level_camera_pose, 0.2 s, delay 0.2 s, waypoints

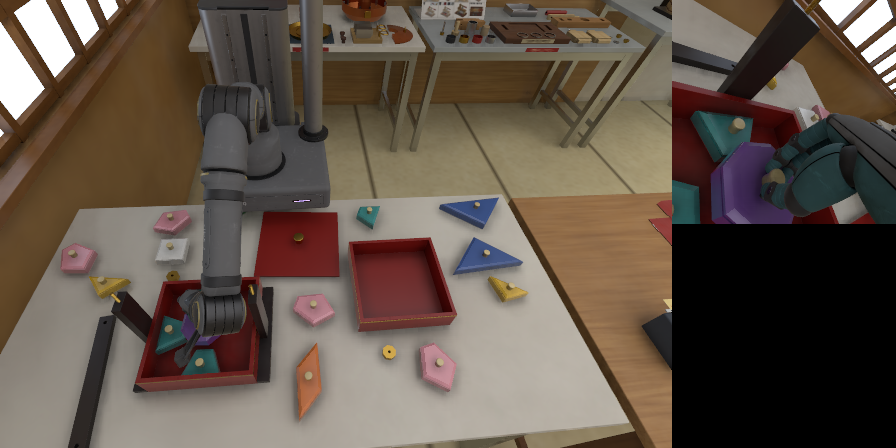R -253 661 289, -6 100 3, -73 -6 68, 7, tips 13 28 104, 20 47 105, 5 47 105. Base. Camera 754, 3 77 64, 100 -4 0
R437665322494600503427494568007t500500500i500500500m500500500 B500500500

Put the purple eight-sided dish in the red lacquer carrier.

R437673322494600503427494568000t501507498i500496499m500497499
